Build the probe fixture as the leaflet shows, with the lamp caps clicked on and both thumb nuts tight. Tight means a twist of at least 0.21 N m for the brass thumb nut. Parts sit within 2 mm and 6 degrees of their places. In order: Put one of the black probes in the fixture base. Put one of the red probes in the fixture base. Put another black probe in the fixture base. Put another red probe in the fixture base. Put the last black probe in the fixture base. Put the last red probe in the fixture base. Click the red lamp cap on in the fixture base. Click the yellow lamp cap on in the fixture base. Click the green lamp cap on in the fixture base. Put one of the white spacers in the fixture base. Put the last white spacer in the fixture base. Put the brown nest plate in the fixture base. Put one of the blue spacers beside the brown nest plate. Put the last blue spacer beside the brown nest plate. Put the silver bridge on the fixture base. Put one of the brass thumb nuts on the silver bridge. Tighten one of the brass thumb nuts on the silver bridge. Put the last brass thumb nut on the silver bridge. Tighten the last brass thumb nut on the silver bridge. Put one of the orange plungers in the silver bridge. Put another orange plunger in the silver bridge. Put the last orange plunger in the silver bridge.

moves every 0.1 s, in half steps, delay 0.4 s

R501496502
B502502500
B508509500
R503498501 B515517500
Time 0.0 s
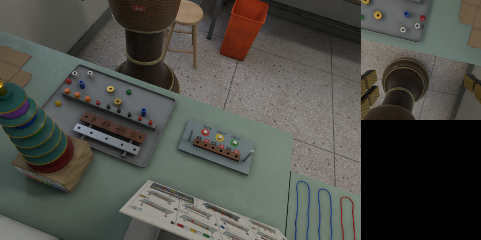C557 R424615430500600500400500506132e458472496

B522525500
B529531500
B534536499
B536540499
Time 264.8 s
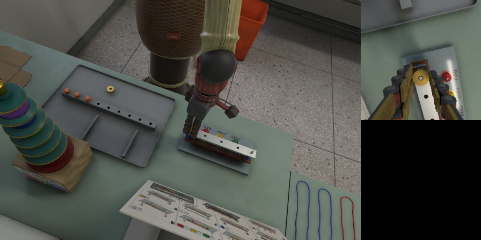C557 R533659343500600501556499583027e526509411

R498496501499524498500
R498496501500546500500
R497496504500552500500
R499496503498548501500
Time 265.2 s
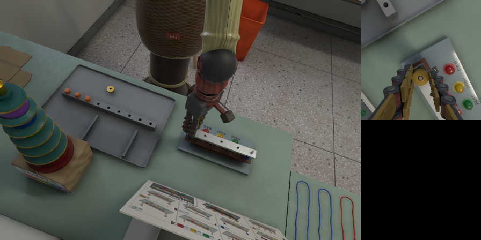C557 R533659343500600501572500570026e527509411

R497498504498532501500
hold
hold
R498498501500500500510
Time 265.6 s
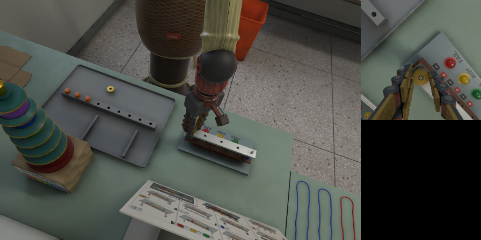C557 R533659343500600501587500549027e526509411

R498496501500498500500
hold
R498498501500490500500
R498498501500456500500
R497498504502422499500
R497496504499406498500
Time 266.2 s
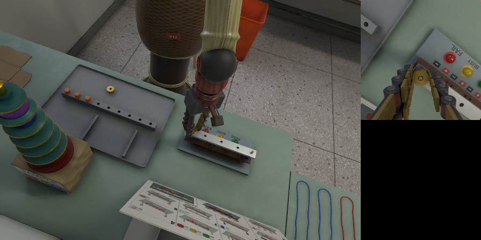C557 R533659343500600500593500537026e526509411

R499496503499402498500
R499496503500402500500
R499496503500402500500
R499498503500402500500
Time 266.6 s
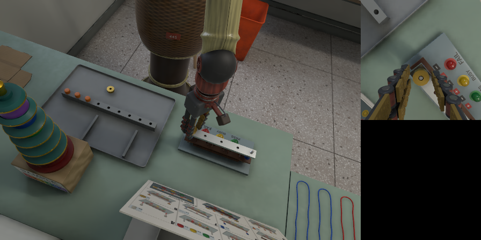C557 R533659343500600501577500563036e526510411

R496498502502404499500
R496496502502404499500
R496496502499410498500
R499496503499442498500
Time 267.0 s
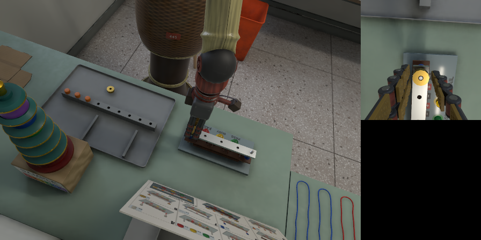C557 R533659343500600500514500599036e527509411

hold
hold
hold
R496496502500502500478
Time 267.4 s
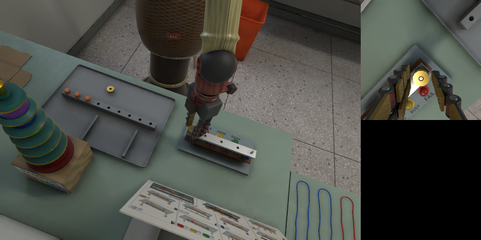C557 R533659343500600500446500584036e526509411

hold
R499496503500502500500
R499496503500504500500
hold
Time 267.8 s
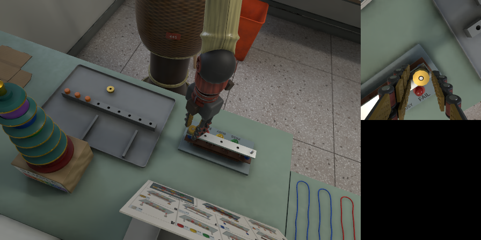C557 R533659343500600500439500579036e526509411

R498496501500508500500
R498496501500534500500
R498496501498560501500
R498496501498574501500
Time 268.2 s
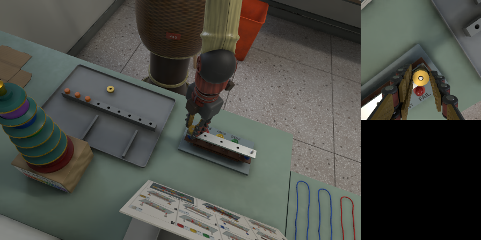C557 R533659343500600501440499580027e526509411

R498496501500578500500
R498496501500576500500
R498496501498576501500
R498496501498578501500
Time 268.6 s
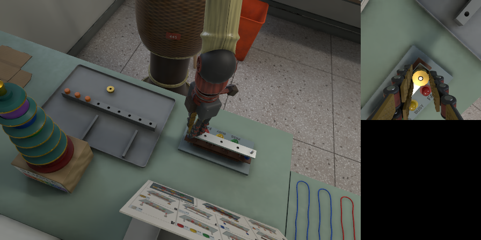C557 R533659343499600500475499597027e526509411

R498496501497578499500
R498496501500576500500
R498496501500570500500
R496496502500546500500
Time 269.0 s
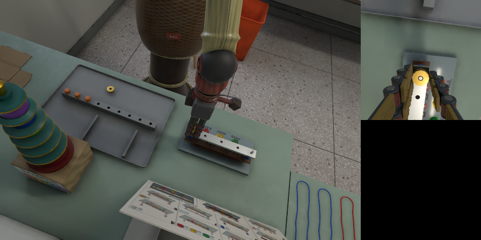C557 R533659343499600501524500597027e527509411

hold
hold
hold
R498496501498522501500
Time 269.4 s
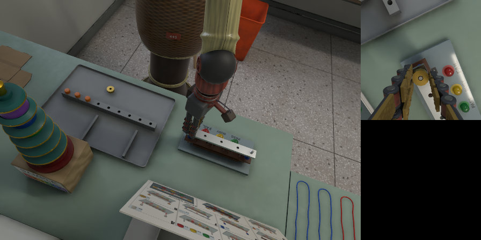C557 R533659343500600501570499572027e526510411

R498496501498544501500
R496496502500552500500
R496496502500550500500
R498496501500532500500
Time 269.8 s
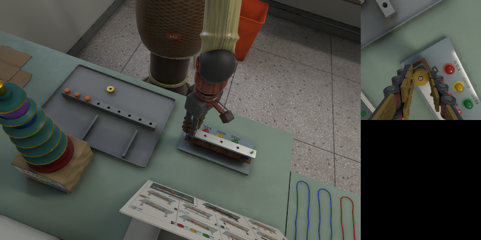C557 R533659343500600501574500568026e526509411

hold
hold
R496496502498500501517
hold
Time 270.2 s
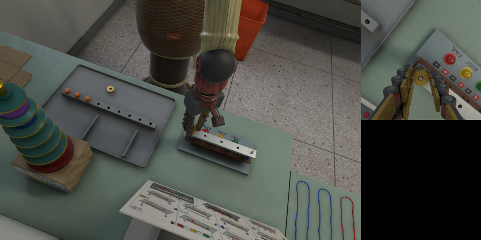C557 R533659343500600500593500538026e526509411

hold
hold
hold
R499496503
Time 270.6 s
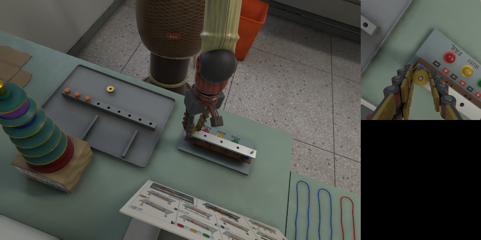C557 R533659343500600500593500535026e526509411

hold
hold
hold
hold
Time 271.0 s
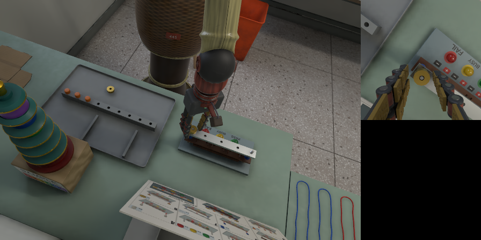C557 R533659342500600500593500535043e526509411

hold
R499494503
R499492503
R497476504500494500500
R494458506500484500500
R487448509500466500500
R475452518502448499500
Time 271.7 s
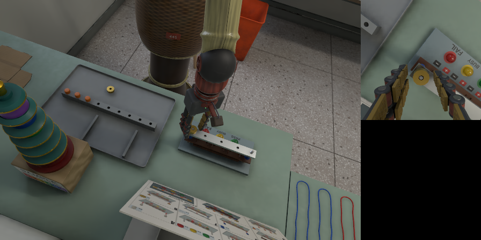C557 R533658343500600500593500536043e526509411

R467464522502440499500
R463474524500440500500
R459482526500440500500
R459486526502438499500
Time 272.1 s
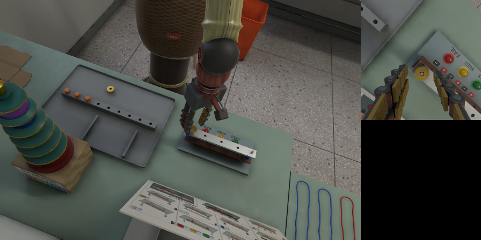C557 R532650344500600500585500552043e525502416

R461490525502438499500
R462494527500440500500
R464494526500440500500
R464496526500438500500
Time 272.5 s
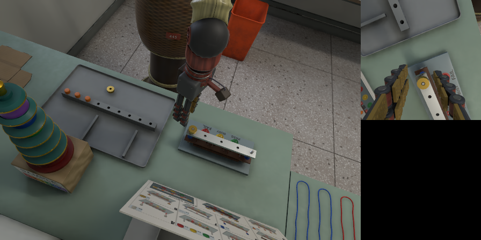C557 R525646348500600500558500582043e521498419

R463496524500438500500
R463498524500440500500
R465500523500440500500
R467498522500438500500
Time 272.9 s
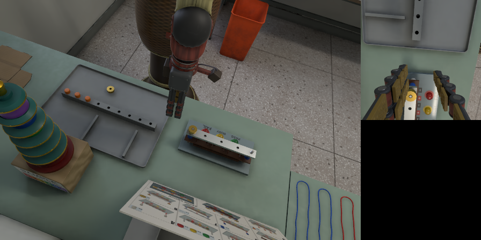C557 R517645354500600500515500599043e517496423

R467498522501438502500
R466500525501440502500
R466502525500440500500
R467502522500438500500
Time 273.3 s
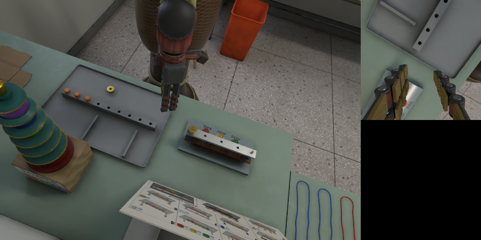C557 R509645359500600500469500595043e513494425

R467500522500438500500
R468500521500440500500
R468500521500440500500
R469500523500438500500
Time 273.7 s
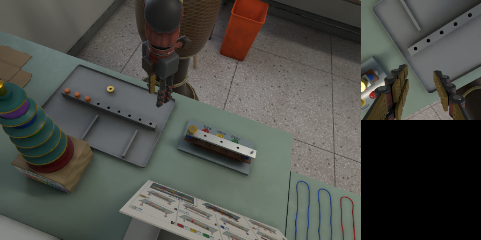C557 R502645363500600500430500571043e510493427

R467500524500438500500
R467502522500440500500
R467502522500440500500
R469502523501438502500
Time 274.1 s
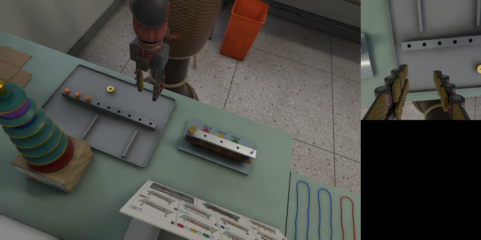C557 R495646368500600500404500526043e505492429

R469502523501438502500
R469504523500440500500
R467504522500440500500
R467504522498438501500
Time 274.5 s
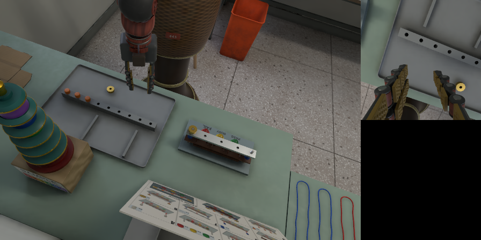C557 R488647372501600500401501486043e502492431

R467504522498438501500
R471504522500444500500
R482502514500466500500
hold
